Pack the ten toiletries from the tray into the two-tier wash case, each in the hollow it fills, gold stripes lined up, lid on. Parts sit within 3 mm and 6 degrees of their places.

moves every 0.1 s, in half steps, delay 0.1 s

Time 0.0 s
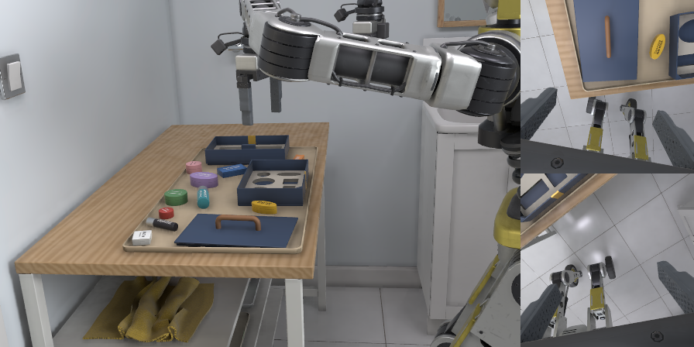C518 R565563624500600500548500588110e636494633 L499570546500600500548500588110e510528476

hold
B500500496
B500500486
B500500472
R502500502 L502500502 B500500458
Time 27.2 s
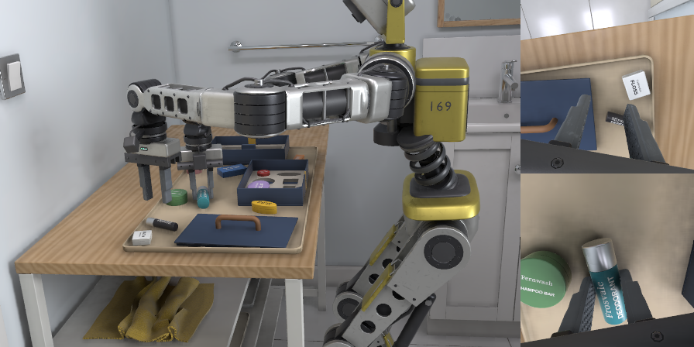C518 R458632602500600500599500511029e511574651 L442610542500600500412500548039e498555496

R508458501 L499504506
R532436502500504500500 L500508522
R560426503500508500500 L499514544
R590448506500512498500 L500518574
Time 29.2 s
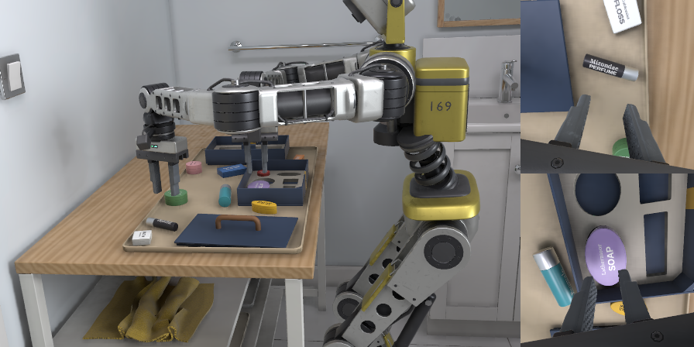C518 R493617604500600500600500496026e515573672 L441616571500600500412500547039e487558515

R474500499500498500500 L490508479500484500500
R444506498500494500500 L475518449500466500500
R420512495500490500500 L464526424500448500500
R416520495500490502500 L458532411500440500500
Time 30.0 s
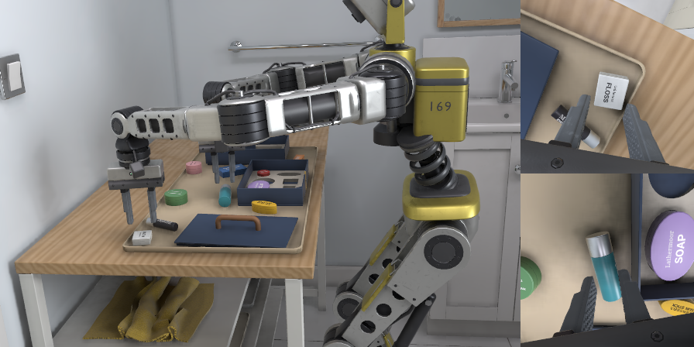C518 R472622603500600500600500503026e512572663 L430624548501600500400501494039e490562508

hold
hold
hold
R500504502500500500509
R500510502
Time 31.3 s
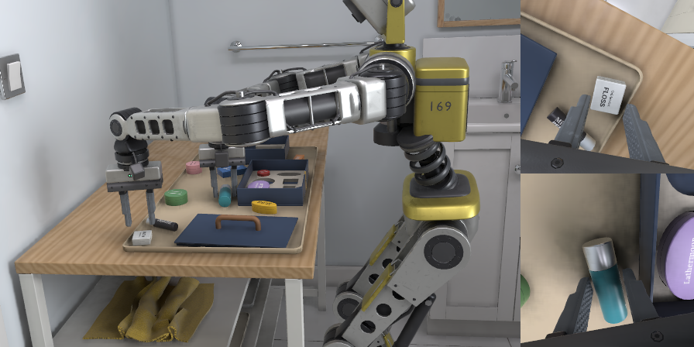C518 R472632603500600500600500503035e513576663 L430625547500600500400500493039e490562508

hold
R500500500500500500491
hold
hold
R500500500500500500495
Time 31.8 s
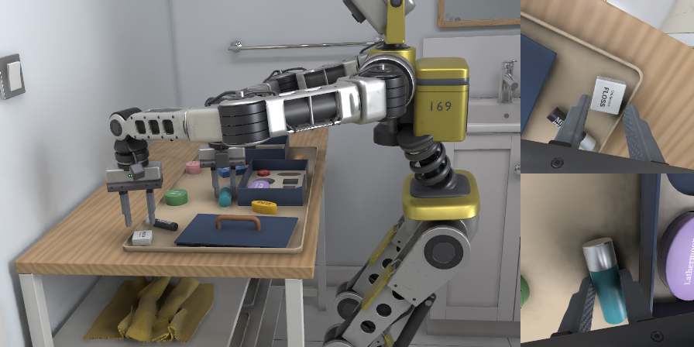C518 R472632603500600500600500503029e513576663 L430625547500600500400500493039e490562508

R500496500
R500480500
R502458500
R508436501500502500500
R522426500
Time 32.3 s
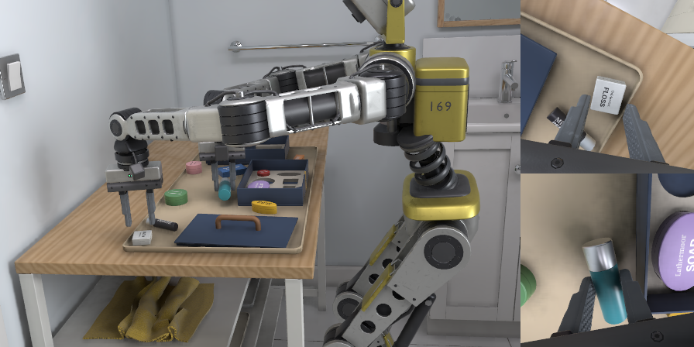C518 R472626603500600500600500503029e513574663 L430625547500600500400500493039e490562508

R554446502502506500500
R588478504502510500500
R616500505500514498500
R628510504500516498500
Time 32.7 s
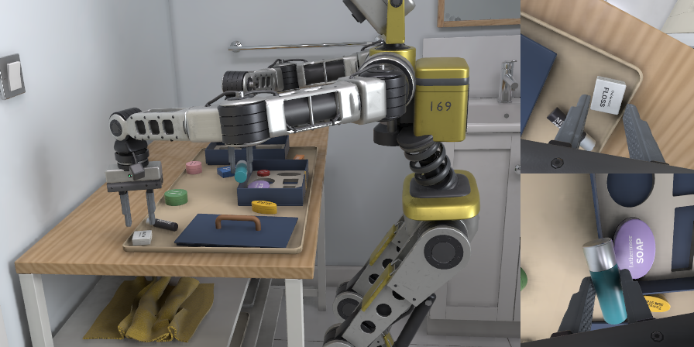C518 R486616604499600500600501498029e513570669 L430625547500600500400500493039e490562508

R618530505500514498500e513508532
R598546505500512498500
R562546503500508498500
R532534500
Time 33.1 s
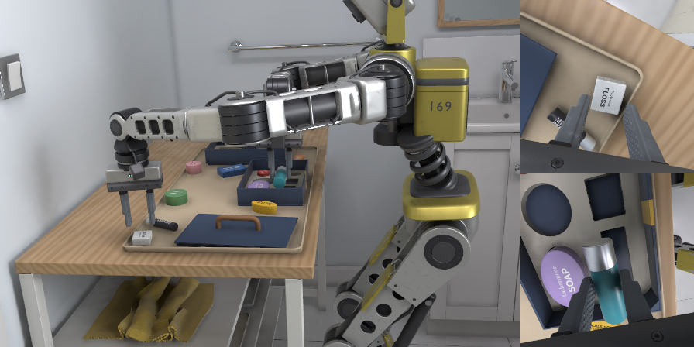C518 R509623605499600500599501488029e516573676 L430625547500600500400500493039e490562508

R510518499
hold
R500500500
hold
R500500500 L500502500500500500513
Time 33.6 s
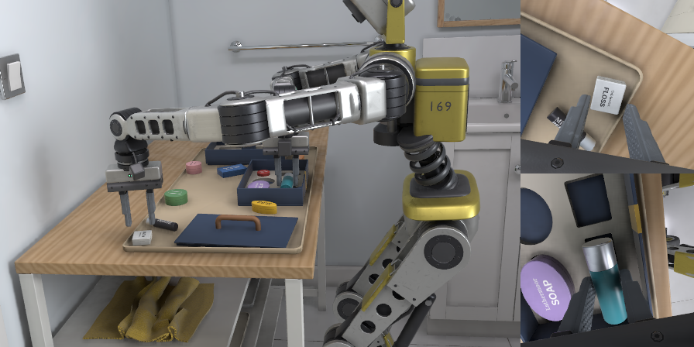C518 R511626604500600501599500487029e517576676 L430625547500600500400500493039e490562508

R500504502 L498508500
R500510502 L498514500
R500516502 L500522500
R500518500 L500526500
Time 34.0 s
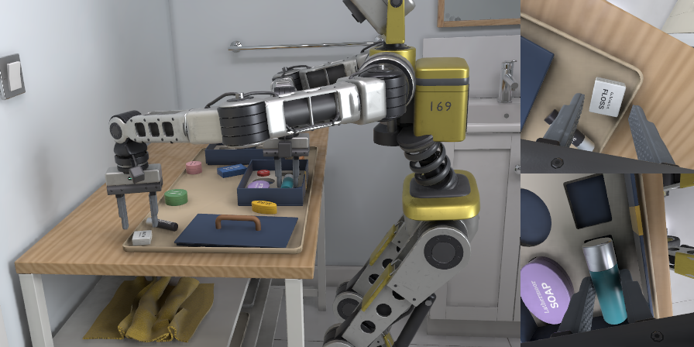C518 R511628605500600501599500487029e517576676 L430627547500600500400500493052e490563508

R498514500 L500526500
R500510500 L500520502
L500512500
hold
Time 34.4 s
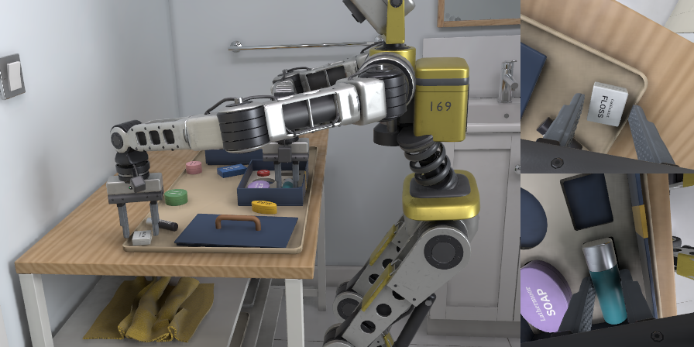C518 R511631605499600501599501487029e518578676 L430631547500600500400500493052e490565509

hold
hold
R500502500500500500510 L502500500500498500483
R500502500500500500508
hold
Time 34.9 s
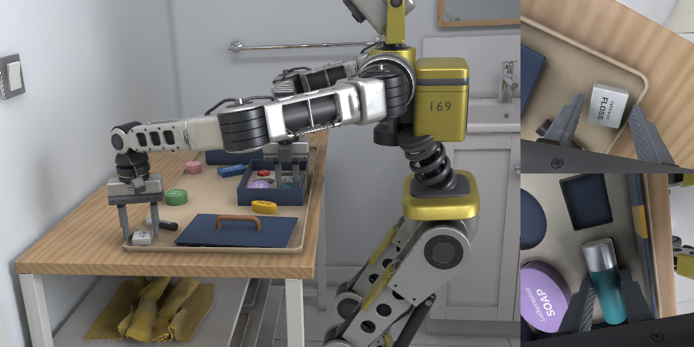C518 R511631605499600500599501487034e518578677 L430632547500600500400500492043e490565509

L500500500500500500496
R500496500 L500496502
R500480500 L500480502
R498456502 L505458507
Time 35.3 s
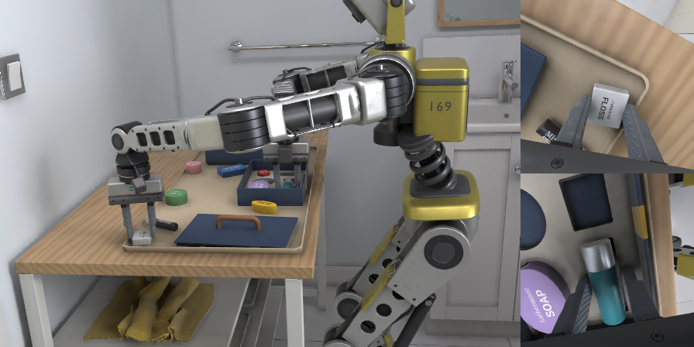C518 R511631605500600500599501487037e518578677 L430632547500600500400500492037e490565509

R493424511500494500500 L522436521500502502500
R481404528500484500500 L542426541498504500500
R463420558500466500500 L567446564498506500500
R446452587500452498500 L587478582500506500500e502484496
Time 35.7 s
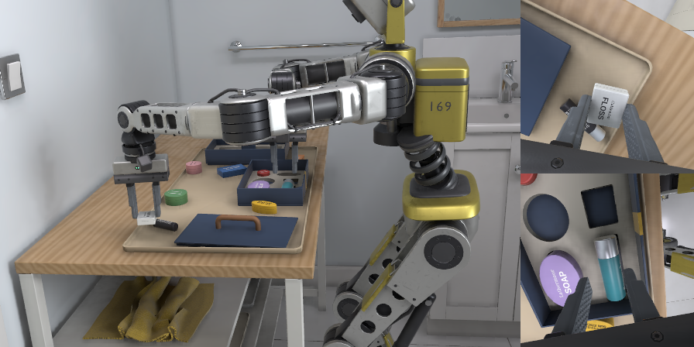C518 R509616608499600500600501493037e517570679 L435619551500600500400500493037e491560507

R434480605500442498500 L599498591500506498500e497490506
R427494615500436500500 L602500596500508498500
R424500618500432500500 L602502596500508498500
R424500618502432500500 L602500596502506498500
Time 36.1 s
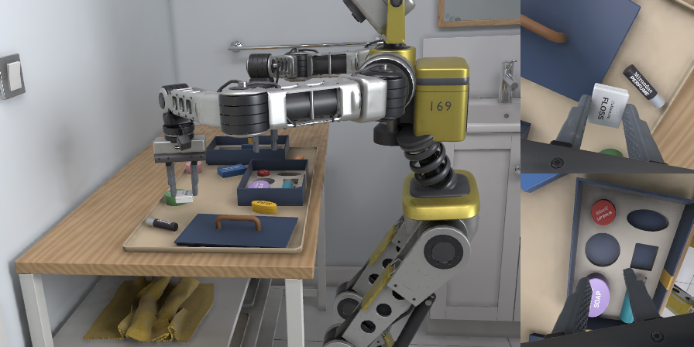C518 R496610629500600500595500533037e526565694 L455617570499600499400499498037e491558508

R425500616502432500500 L602502596502506498500
R427500613502432502500 L602502596500508500500
R437502600500442502500 L602502596500508500500
R449502579500454500500 L602500596500508498500e480496590
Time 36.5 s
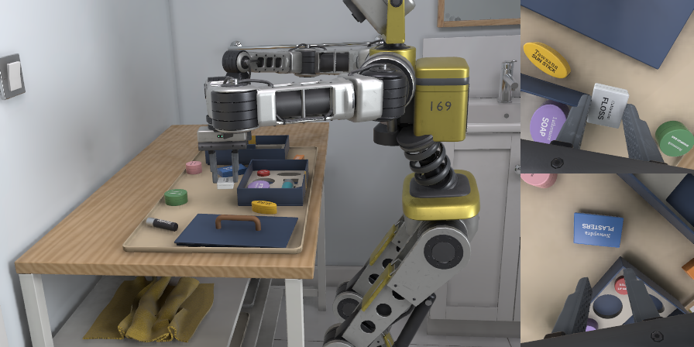C518 R480609654500600500568500574037e533564702 L477617591499600499400499504037e486558519

R468500549502470500500 L602500594500508498500e485496599
R485500523502484500500 L600504594500506500500e492500608
R495500508 L597516591502506500500e502508613
L587528582502506500500
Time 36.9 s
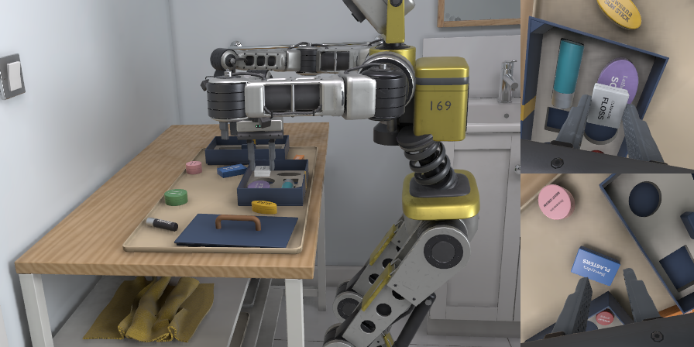C518 R473609666500600500549500587037e534563703 L499617611500600499400500509037e483557541

L564536559
L542540539500502498500
L518530518500502498500
L505518507
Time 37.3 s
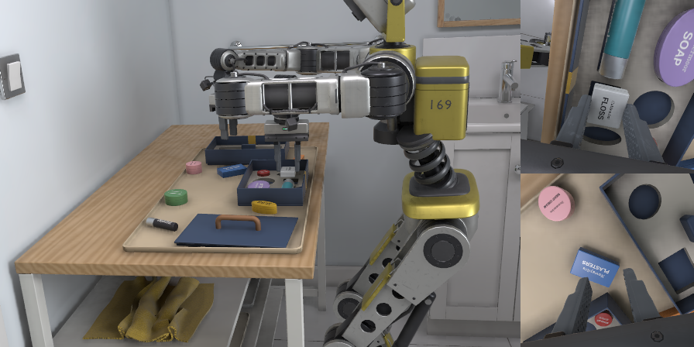C518 R473610666500600500548500588037e534563703 L513624624500600499401500512037e485562559

hold
hold
hold
L498504498
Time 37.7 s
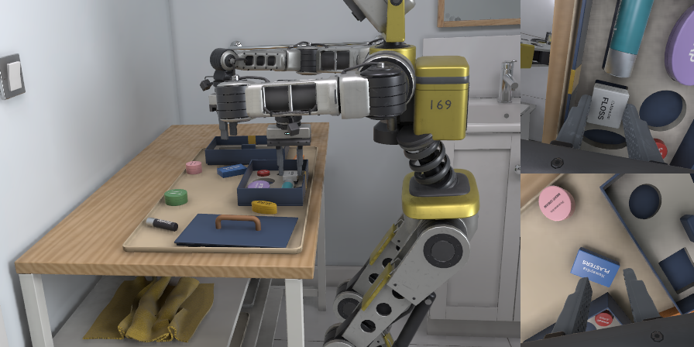C518 R473610666500600500548500588037e534563703 L514627625500600499401500513037e485563560

L498510498
L500516498
L500518500
L500516500
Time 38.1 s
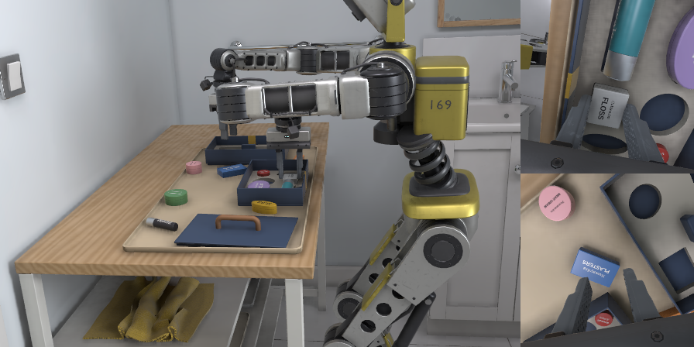C518 R473610666500600500548500588037e534563703 L514629625500600499401500513037e485564560

L500510500
L500504500
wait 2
R500500500500500500497 L500502500500500500510
R500500500500500500497 L500502500500500502504
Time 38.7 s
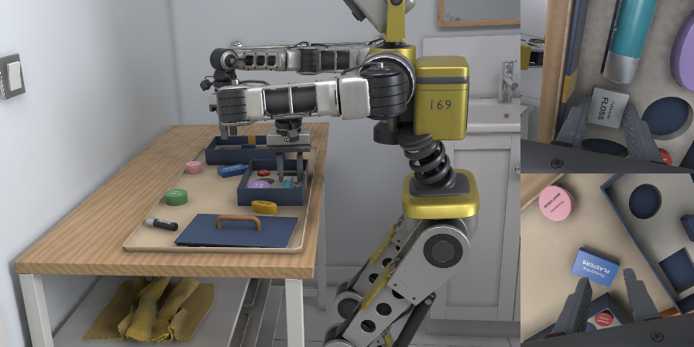C518 R473610666500600500548500588037e534563703 L514631625500600500401500513037e486565560

L500496500
L500482500
L491462491500502500500
L476444477500506500500
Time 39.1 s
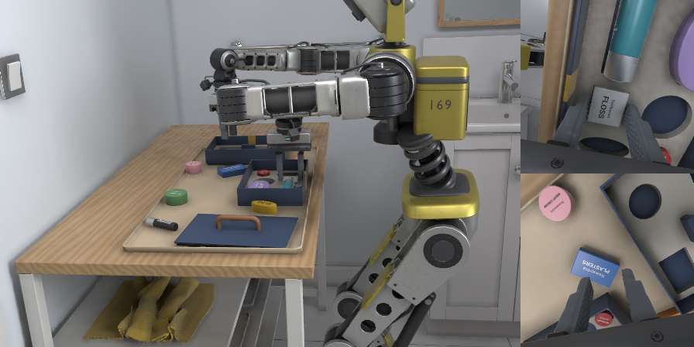C518 R473610666500600500548500588034e534563703 L514629625499600499401500513041e486564560

L454432459500512498500
L427430436500520498500
R501500494 L409440417500524500500
R504500486 L402456407500526500500
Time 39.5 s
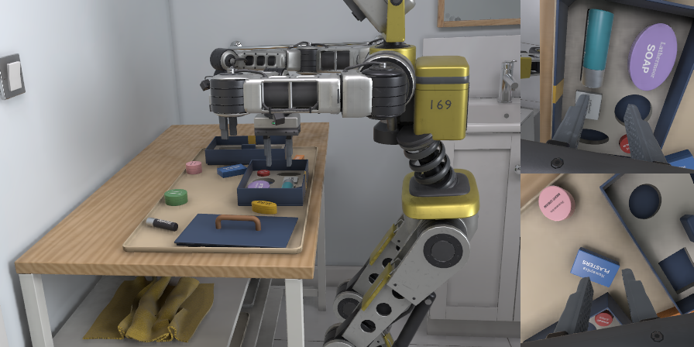C518 R473610666500600500548500588034e534563703 L502614614500600500403500524041e483555541

R510500463 L400474406500528500500
R520500432 L398490406500528500500
R527500400 L398498406500528500500
R534500379 L398502404498530500500
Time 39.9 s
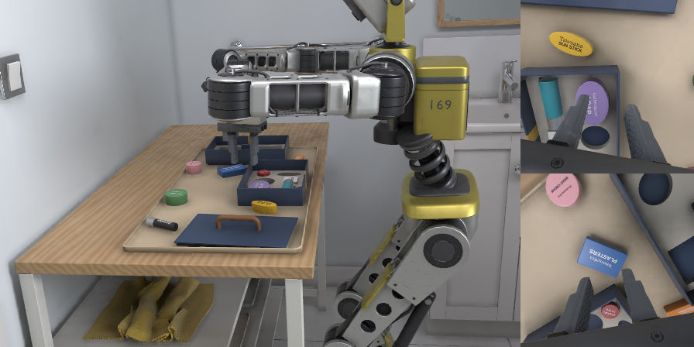C518 R475609658500600500548500588034e532563701 L483609597500600501409500540041e485555524

R537500369 L398502404498530502500
R539500367 L398500406500528502500
R539500365 L405500415500526502500
R539500365 L420500427500524500500
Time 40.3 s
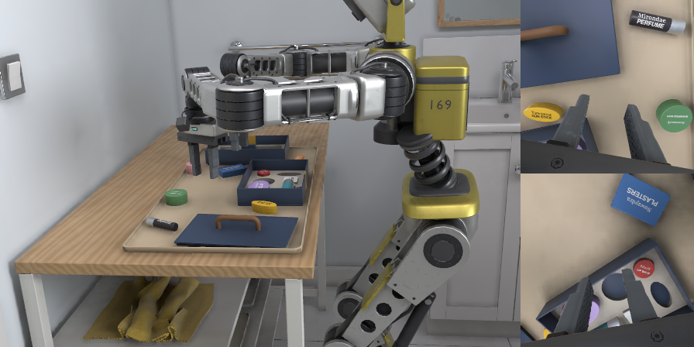C518 R482609631500600501548499588034e522564690 L461609576500600500419500559041e490556510

R537506367 L443500447500518500500
R537518367 L469500470
R536532373 L487502489498504502500
R533546385
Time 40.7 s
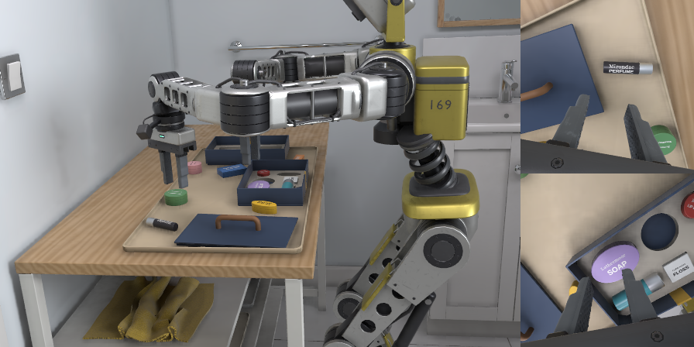C518 R491611602500600501548499588034e513565669 L448609564500600501427500568041e491557506

R524552412
R514550447498498502500
R507538477
R503522492
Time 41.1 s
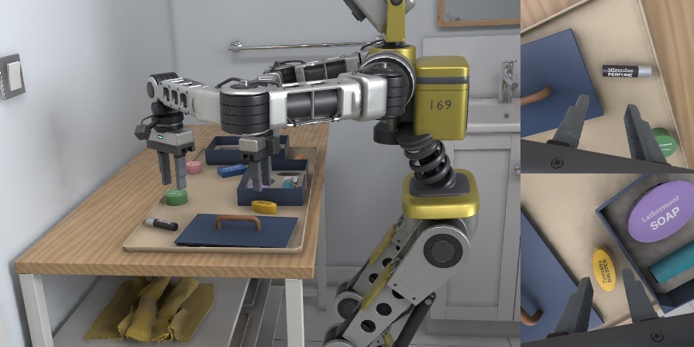C518 R496621583500600501548499588034e511570653 L447610564500600500427500569041e491557506

R500510498
hold
hold
hold
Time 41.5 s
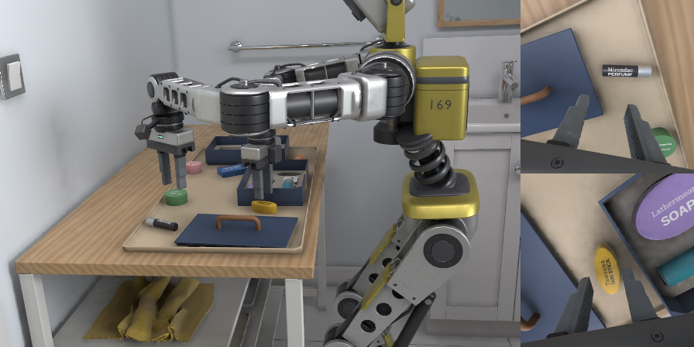C518 R496625582500600500547500588034e511571652 L447610564500600500427500569041e491557506

R500514502
R500526502
R500530502
R500524500
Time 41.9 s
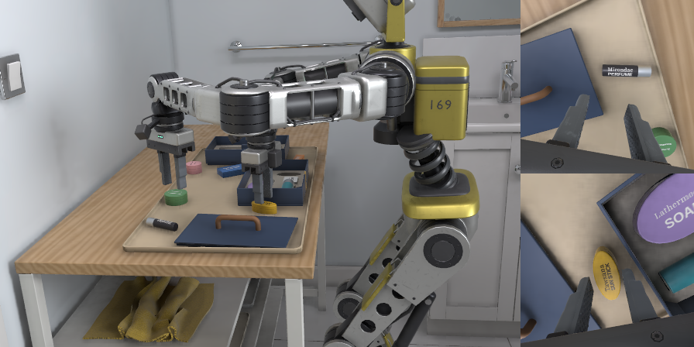C518 R496628582500600500547500588034e511573652 L447610564500600500427500569041e491557507

R500516500
R500508500
R500504500
hold
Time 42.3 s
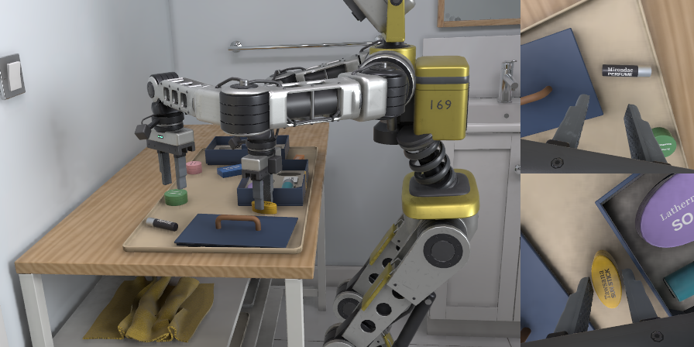C518 R496631582500600500547500588034e512574652 L447610564500600500427500569041e491557507

hold
hold
R500500500500500500492
hold
hold
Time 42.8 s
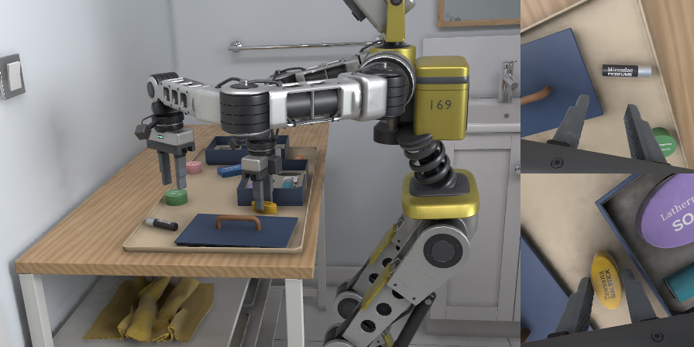C518 R496631582500600500547500588029e512575652 L447610564500600500427500569041e491557507

hold
R500488500500500500496 L498500504
R500470500 L497504512
R502448504 L494512538
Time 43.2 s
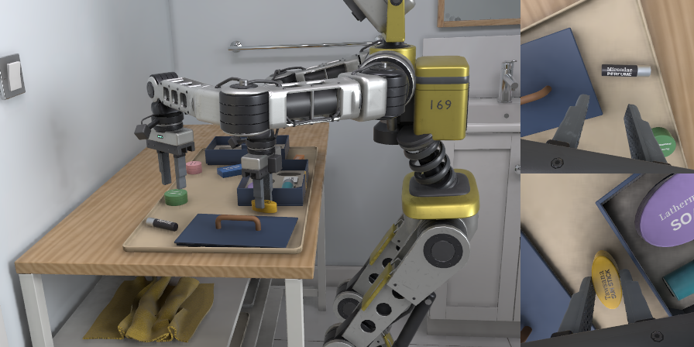C518 R496630582500600500547500588029e512574652 L447610564500600500427500569041e491557507

R503426512500498500500 L490524571
R510436537500494498500 L485536603
R520468571500488498500e507494567 L480544625
R529500600500482500500 L480544627e474516626
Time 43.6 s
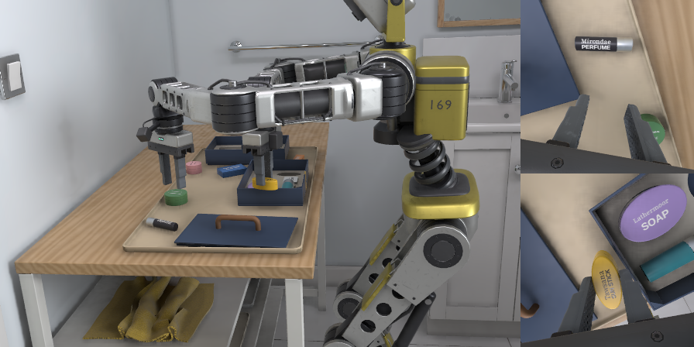C518 R498617587500600500545500589029e511568656 L445616581500600500427500569041e486559519

R535514621502480500500 L481538617
R538518631502478498500 L486526589
R539522635500476498500 L492518553
R538524631500476498500 L493506525
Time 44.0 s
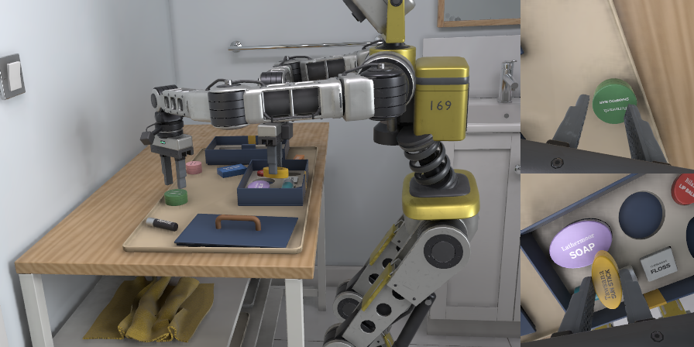C518 R506620617500600500528500596029e522570687 L441623604500600499427501569041e483563546

R539526623502476498500
R531524602502480498500
R520520571500488500500
R512514540500494500500
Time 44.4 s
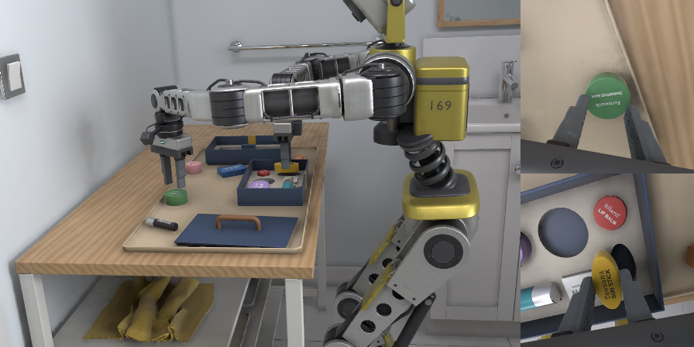C518 R513624637500600500515500599029e535570703 L441623605500600500427500569041e483563547

R504508517
hold
hold
hold
R500506500 L500506500500500500531
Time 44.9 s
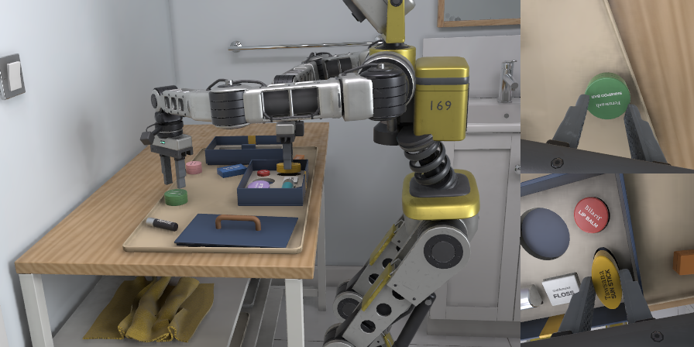C518 R513626640500600500513500599029e540571707 L441623605500600500427500569041e483563547

R500510500 L500512500
R500516500 L500516500
R500518500 L500520500
R500516500 L500524500
